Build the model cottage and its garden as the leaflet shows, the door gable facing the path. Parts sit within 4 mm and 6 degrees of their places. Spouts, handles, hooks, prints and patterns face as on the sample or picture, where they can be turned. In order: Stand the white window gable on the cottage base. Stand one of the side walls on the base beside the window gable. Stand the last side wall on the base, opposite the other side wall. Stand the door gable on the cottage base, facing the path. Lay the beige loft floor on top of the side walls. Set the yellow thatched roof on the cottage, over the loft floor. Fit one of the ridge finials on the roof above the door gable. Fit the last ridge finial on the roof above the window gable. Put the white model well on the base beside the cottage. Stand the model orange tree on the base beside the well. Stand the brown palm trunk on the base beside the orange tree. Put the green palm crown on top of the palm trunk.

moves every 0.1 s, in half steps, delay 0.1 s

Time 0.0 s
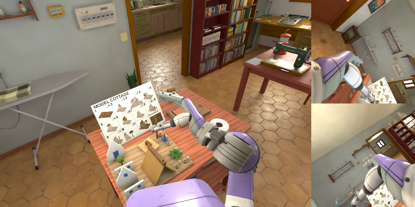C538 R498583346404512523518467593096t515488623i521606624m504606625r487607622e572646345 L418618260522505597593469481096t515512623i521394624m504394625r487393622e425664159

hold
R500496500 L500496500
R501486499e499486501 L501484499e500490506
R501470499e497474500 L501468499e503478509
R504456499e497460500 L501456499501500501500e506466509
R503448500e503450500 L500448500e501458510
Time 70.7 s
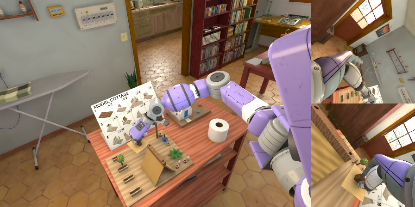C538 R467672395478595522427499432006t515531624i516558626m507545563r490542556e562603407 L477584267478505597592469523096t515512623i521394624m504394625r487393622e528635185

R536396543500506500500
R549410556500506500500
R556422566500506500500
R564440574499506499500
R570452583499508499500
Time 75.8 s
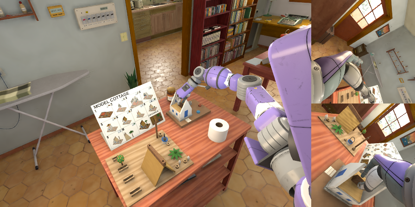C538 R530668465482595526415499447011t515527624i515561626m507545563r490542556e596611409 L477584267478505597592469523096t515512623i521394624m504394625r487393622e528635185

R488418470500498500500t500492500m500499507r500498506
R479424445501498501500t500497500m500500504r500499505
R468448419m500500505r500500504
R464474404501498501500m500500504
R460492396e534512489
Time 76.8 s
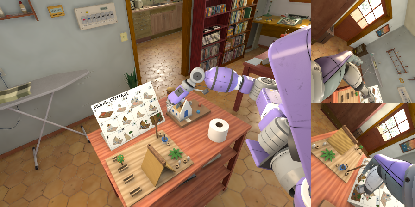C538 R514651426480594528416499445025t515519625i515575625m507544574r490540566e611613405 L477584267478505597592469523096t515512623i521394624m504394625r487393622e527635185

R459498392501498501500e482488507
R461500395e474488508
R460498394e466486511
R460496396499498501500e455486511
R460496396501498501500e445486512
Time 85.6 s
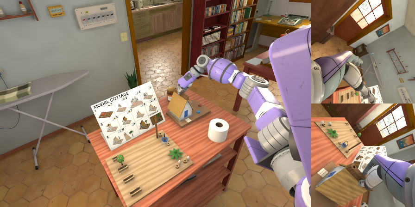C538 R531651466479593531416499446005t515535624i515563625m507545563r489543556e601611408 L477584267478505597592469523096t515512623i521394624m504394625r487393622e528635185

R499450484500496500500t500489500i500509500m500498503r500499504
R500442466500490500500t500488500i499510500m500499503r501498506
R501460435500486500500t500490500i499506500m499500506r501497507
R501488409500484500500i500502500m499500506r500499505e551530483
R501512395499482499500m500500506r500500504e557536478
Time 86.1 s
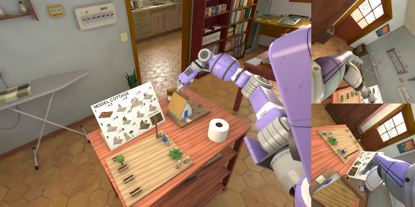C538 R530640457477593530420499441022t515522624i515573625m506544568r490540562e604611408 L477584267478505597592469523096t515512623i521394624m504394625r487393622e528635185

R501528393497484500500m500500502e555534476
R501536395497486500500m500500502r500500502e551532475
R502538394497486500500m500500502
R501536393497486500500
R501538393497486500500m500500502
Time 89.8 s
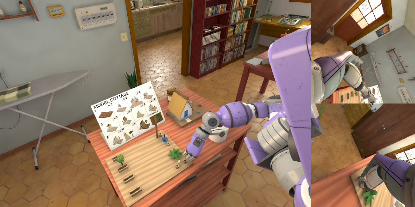C538 R530690379468593516451498413005t515532624i515561626m506544574r490540566e626628394 L477584267478505597592469523096t515512623i521394624m504394625r487393622e527635185

Rt500502499i500497499
Rt501507497i501493497m500500498r500500498
Rt502512496i502489496m500500497r500500497
Ri502489496m500500497r500500497
Rm500500497r500500497
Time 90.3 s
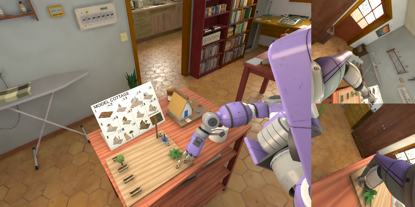C538 R530690379468593516451498413001t515535624i516558625m506544572r490540565e626628394 L477584267478505597592469523096t515512623i521394624m504394625r487393622e527635185

Rt501511497m500500497r500500497
R500496500m500500497r500500497
R500482500m500500497r500500497
R500466500
R500448506500504500500m500500497r500501497
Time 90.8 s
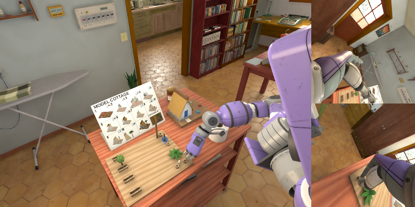C538 R530689379468593516451498413001t515535624i516557625m506544568r490540560e626628394 L477584267478505597592469523096t515512623i521394624m504394625r487393622e527635185

R501434516500510500500e516492493
R502426540500518500500m500500497e516494490
R504424564500524500500r500501499e516496490
R506430583500526500500e513494493
R508438591500526500500m500501499r500501499e506494497
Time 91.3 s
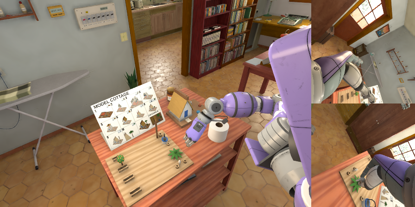C538 R531672386470593520441498419001t515535624i516557625m506544564r490542557e630626393 L477584267478505597592469523096t515512623i521394624m504394625r487393622e528635185

R506444595500526500500e500492503
R506446598500524500500e491492508
R506446598500524500500e487490513
R506446598501524499500e484486515
R506446595501524499500e479486518
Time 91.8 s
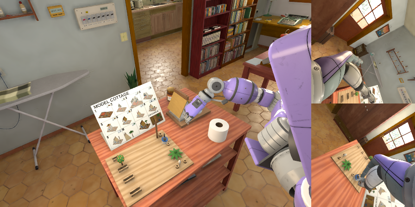C538 R533655413475593526424498436001t515535624i516557625m507545563r490543556e629624394 L477584267478505597592469523096t515512623i521394624m504394625r487393622e528635185

R505444596500524500500
R506446598500524500500
R508446596503524500500
R506448595503524500500
R506454592501524499500e463480522
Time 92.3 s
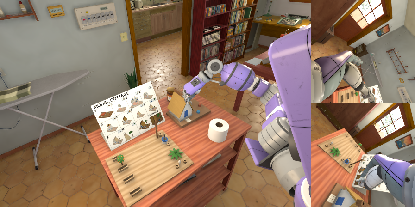C538 R536641438481593530412498453001t515535624i516557625m507545563r490543556e623618399 L477584267478505597592469523096t515512623i521394624m504394625r487393622e528635185

R505474582501524499500
R504498567501524499500
R503518537503516500500
R500524514501508501500
R501518501
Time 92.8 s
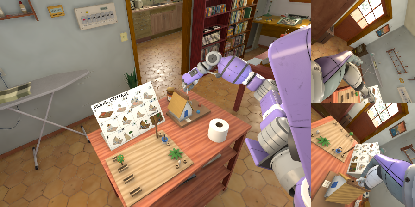C538 R537639455487593533405498469001t515535624i516557625m507545563r490543556e617615403 L477584267478505597592469523096t515512623i521394624m504394625r487393622e528635185

hold
hold
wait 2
R500504500503502503500
R500508500506502509500
R500512500
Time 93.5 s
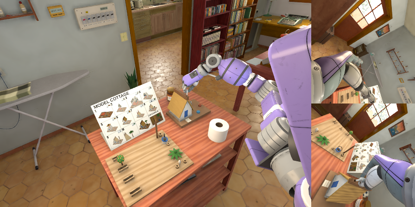C538 R537641455486593535405497470001t515535624i516557625m507545563r490543556e618615402 L477584267478505597592469523096t515512623i521394624m504394625r487393622e528635185

R500514500501500504500
R500514500
R500512500
hold
hold
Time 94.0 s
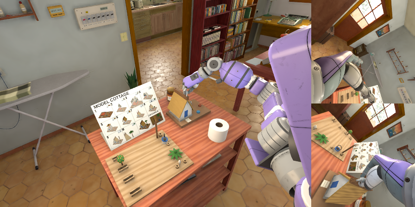C538 R537643455483592536405494470001t515535624i516557625m507545563r490543556e620617401 L477584267478505597592469523096t515512623i521394624m504394625r487393622e528635185

hold
R501504501500500500500t503512496r500501500
hold
hold
hold
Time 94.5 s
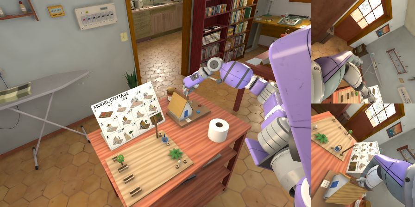C538 R537643455483592536405494470001t515535624i516558625m507545563r490543556e621617401 L477584267478505597592469523096t515512623i521394624m504394625r487393622e528635185

Rt501505498i501494498
R500502500t500499500i500499500
Ri500501500
R500500500t500499500i500502500
R499494501494500497500t500498500i500502500
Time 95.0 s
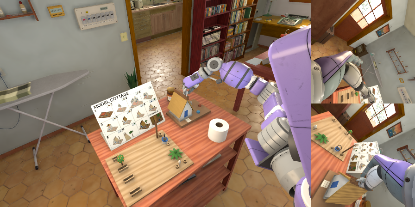C538 R537643455483592536405494470004t515534624i516559626m507545563r490543556e621617401 L477584267478505597592469523096t515512623i521394624m504394625r487393622e528635185

R499486504489500494500t500497500i499503500
R497476506480498489500t500494500i499506500m500498503r500498504
R497468506475498486500m500498505r500497506
R501468507470500484500m500499508r500497507
R508474509470500484500r500499505
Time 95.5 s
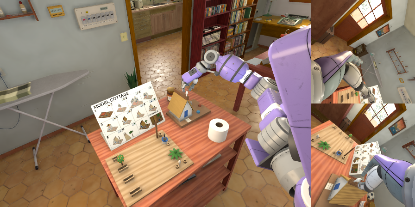C538 R537638455490597521405497470012t514528624i515566626m507543567r490541561e614613404 L477584267478505597592469523096t515512623i521394624m504394625r487393622e528635185

R514486509473500487500m500500504r500500504
R515496510477500488500m500500502
R514500509485500493500m500500502
R511500506492500494500m500500502r500500501
R506500503496500496500
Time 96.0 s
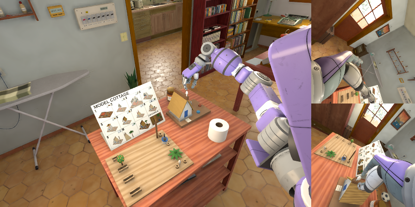C538 R541636457499600502404500470013t514527624i515566626m507543573r490540566e603607408 L477584267478505597592469523096t515512623i521394624m504394625r487393622e528635185

hold
R500500500m499501501
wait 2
R503504503
R504510504499498501500
R503514503
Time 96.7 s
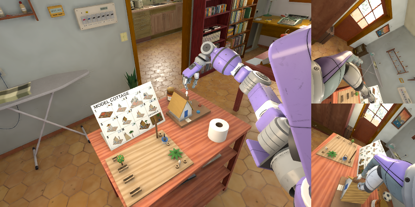C538 R541636457501600500405501470013t514527624i515566626m506544574r490540566e601606409 L477584267478505597592469523096t515512623i521394624m504394625r487393622e528635185

R501512501
R500512500
R501518501
R501520501
R504520501i499503500
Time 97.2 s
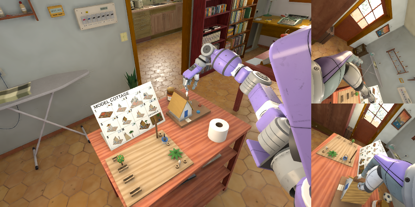C538 R542639457500600500405499469012t514527624i516564625m506544574r490540566e602607409 L477584267478505597592469523096t515512623i521394624m504394625r487393622e528635185

hold
Ri499506501
R500510503i498507502
Ri498508502
hold
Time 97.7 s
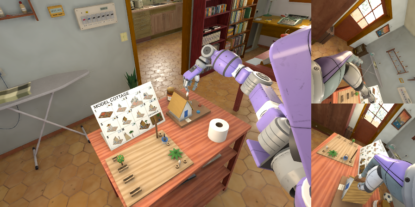C538 R542640457499600499405499469011t514527624i516562624m506544575r490540566e602607408 L477584267478505597592469523096t515512623i521394624m504394625r487393622e528635185

Ri499508502
R500510503i499508502
hold
hold
hold
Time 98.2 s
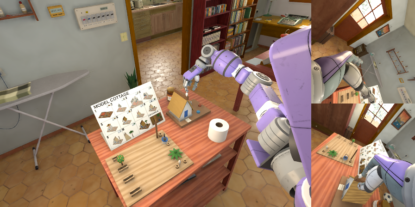C538 R542640457499600499405499469013t514527624i515567625m506544575r490540566e602607408 L477584267478505597592469523096t515512623i521394624m504394625r487393622e528635185

R500512503i499505501
R501514501
hold
hold
R501514504
Ri499504501
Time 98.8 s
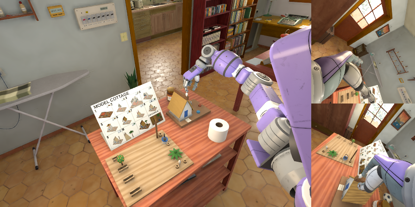C538 R542640457499600499405498469014t514527624i515567626m506544575r490540566e603607408 L477584267478505597592469523096t515512623i521394624m504394625r487393622e528635185

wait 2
R501498504
R503484503
R499474501501500499500i500502500
R499472499i501497499
R500482500
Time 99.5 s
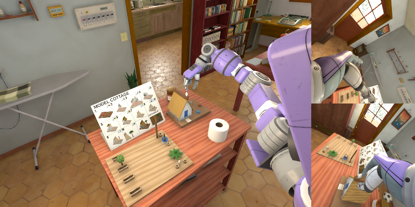C538 R542638457500600500405500469015t514527624i514570626m506544575r490540566e602607408 L477584268478505597592469523096t515512623i521394624m504394625r487393622e527635185

R500494500i500497499
R500500500
hold
R500498497t501496500i500504500
R497490489503496503500t501493500i500507500
R495486474504490504500e514512494
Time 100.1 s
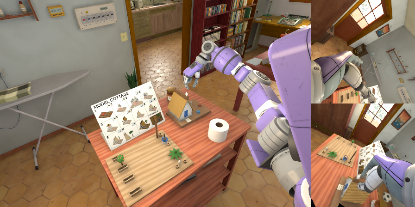C538 R542635457500600500405500469014t515526624i515567625m506544575r490540566e601606409 L477584267478505597592469523096t515512623i521394624m504394625r487393622e528635185

R488500448507484507500e537524489
R481524423511478509500e554532483
R478542406510476510500e564536477
R475552401510478510500e554536478
R474554399508478509500
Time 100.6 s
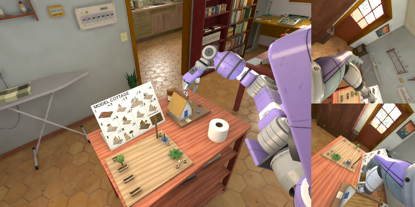C538 R538637443494600507410498456024t515520624i515573625m506544575r490540566e611612405 L477584267478505597592469523096t515512623i521394624m504394625r487393622e527635185

R474554399508478511500
R477554402508478511500
R478552404507478510500e527524482
R475552404508478509500e517522486
R474552402510478510500e517522486
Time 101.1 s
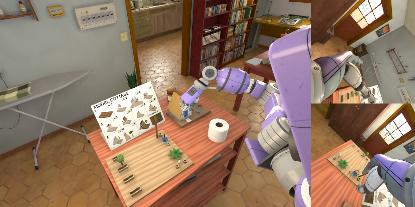C538 R531651418484598514421495439024t515520624i515573625m506544575r490540566e622619400 L477584267478505597592469523096t515512623i521394624m504394625r487393622e528635185

R475552401510478510500
R478552404508478509500
R477552405508478509500e497506500
R477552405510478510500e491506503
R477554408510476510500e482500510
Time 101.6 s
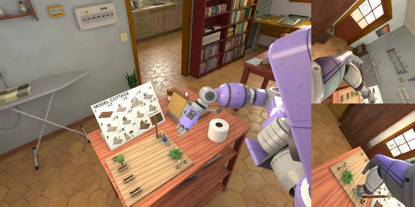C538 R524664393473595519434496425024t515520624i515573625m506544575r490540566e624621398 L477584267478505597592469523096t515512623i521394624m504394625r487393622e527635185

R481556415510476510500e474494514
R484558432508480509500e472490517
R489554457507484507500e472476520
R496546479504490504500e474474517
R500536492e482478513
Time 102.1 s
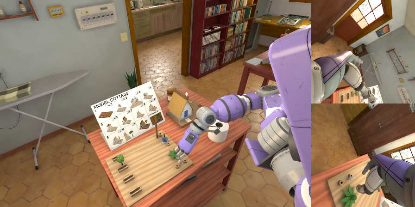C538 R519678375463590521449499414024t515520624i515573625m506544575r490540566e617619402 L477584267478505597592469523096t515512623i521394624m504394625r487393622e528635185

R499518499
R500506500500498500500
hold
hold
hold
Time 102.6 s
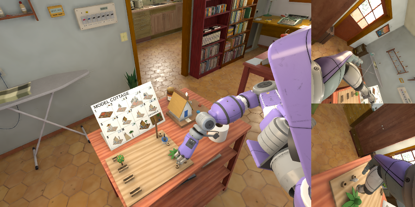C538 R519683373461590520452499412024t515520624i515573625m506544575r490540566e615616404 L477584267478505597592469523096t515512623i521394624m504394625r487393622e527635185

R500518500t500504500i500496500e489490506
R500534500499500501500e480480511
R500538500i500496500e476478513
R500530500t500503500i500496500
R500516500i499496500
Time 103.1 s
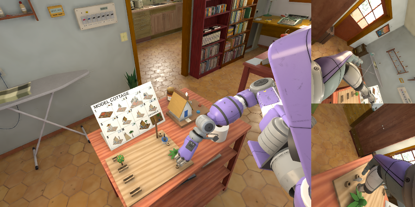C538 R519688374461590520452498413018t515524624i516570625m506544574r490540566e611613405 L477584267478505597592469523096t515512623i521394624m504394625r487393622e527635185

Rt499503500i499496500
Rt500503500i500496500
R500500500i500495500
Rt500503500i500495500
Rt500503500i500495500
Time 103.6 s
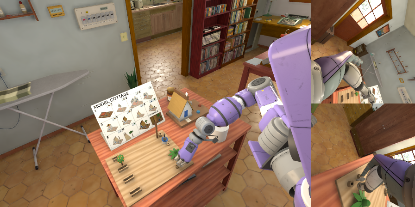C538 R519690374461590520452498412012t515528624i515564625m506544574r490540566e610613406 L477584267478505597592469523096t515512623i521394624m504394625r487393622e528635185

Rt500503500i501495500
Rt500503500i501495500
Rt500503500i501495500
Rt499503500i500495500
Rt499500500i500498499
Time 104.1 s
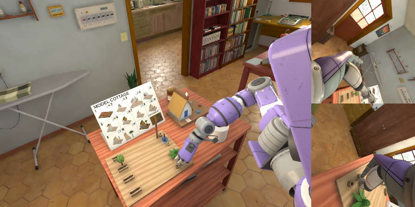C538 R519690373461590520452498412004t515531624i516557626m506544574r490540566e610613406 L477584267478505597592469523096t515512623i521394624m504394625r487393622e528635185

Rt501505499i501494498m500500499r500500499
Rt502510497i502490496m501500497r500500497
Rt502513496i502489496
Rm500500497r500500497
Ri502488496m500500497r500500497
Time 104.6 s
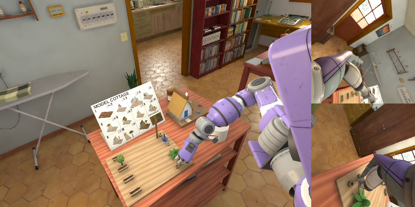C538 R519690373461590520452498412002t515533624i517555625m506544572r490540564e610613406 L477584267478505597592469523096t515512623i521394624m504394625r487393622e528635185

Rm500500497
Rm500500497r500500497
hold
R500498500m500500497r500501497
R500482500e501494499
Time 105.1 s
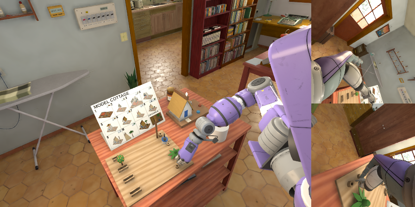C538 R519690373461590520452498412002t515533624i517555626m506544568r490540559e610613406 L477584267478505597592469523096t515512623i521394624m504394625r487393622e528635185

R500464500m500500497r500501498e513486499
R500444503500504500500
R499428510500510500500t502511497m500501498r500501499
R500412528500514500500
R501410550500518500500e543506481
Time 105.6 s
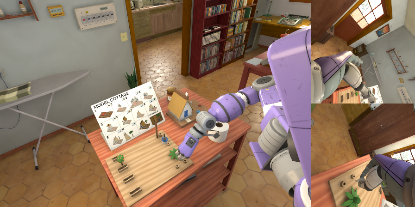C538 R519679374461590521449498414002t515533624i517555626m506544564r490542557e614611404 L477584267478505597592469523096t515512623i521394624m504394625r487393622e527635185

R501418572500522500500e541508482
R502430588500524500500e530510485
R502442599500524500500
R502452605500522500500
R502460608500520500500
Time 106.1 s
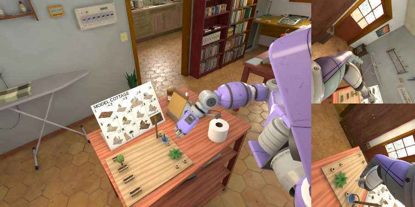C538 R520660393466590528434498425002t515533624i517555626m506545563r490542556e623612400 L477584267478505597592469523096t515512623i521394624m504394625r487393622e528635185

R502464610500520500500t503512497m500500499r500501499e494504503
R502466610500520500500e487502507
R502466610501520499500e482500510
R502464613503520500500e476496513
R502466610501520501500e472494514
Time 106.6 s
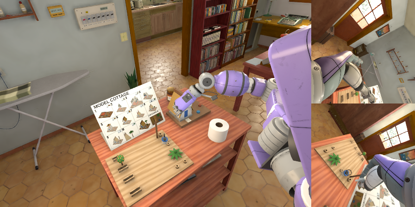C538 R521650421472590533422498438002t516533624i517555626m506545563r490543556e621612401 L477584267478505597592469523096t515512623i521394624m504394625r487393622e528635185

R500466609501518501500e466490517
R502466610501520499500e459488518
R502466610501520499500
R503466609501520499500
R503468609501520499500
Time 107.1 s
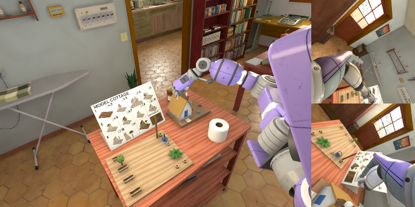C538 R522641450477590537412498452002t516533624i517555626m506545563r490543556e612610406 L477584267478505597592469523096t515512623i521394624m504394625r487393622e528635185

R500472606503520500500
R499490591503520500500
R499510574501518499500
R501524544501514499500
R501528518
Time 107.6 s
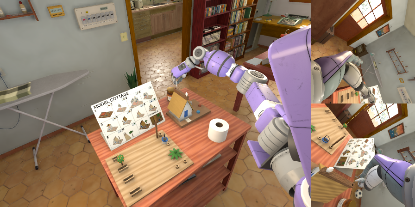C538 R523637474484590540406498467002t516533624i517555626m506545563r490543556e597605409 L477584267478505597592469523096t515512623i521394624m504394625r487393622e528635185

R501520504
hold
hold
hold
hold
R497504500500502503500
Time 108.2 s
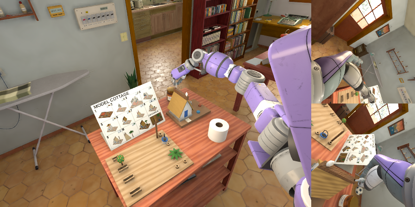C538 R523641477485590541405498470002t516533624i517555626m506545563r490543556e596605410 L477584267478505597592469523096t515512623i521394624m504394625r487393622e528635185

R496510501500502506500
R496512501
R499510501
R500510500
R500510500
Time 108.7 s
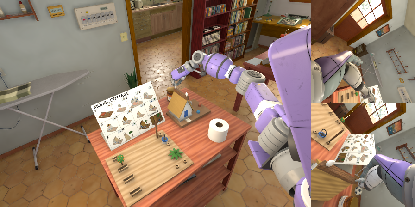C538 R522642477483590541405496470002t516533624i517555626m506545563r490543556e596605409 L477584267478505597592469523096t515512623i521394624m504394625r487393622e528635185

Rt504512496
hold
hold
hold
hold
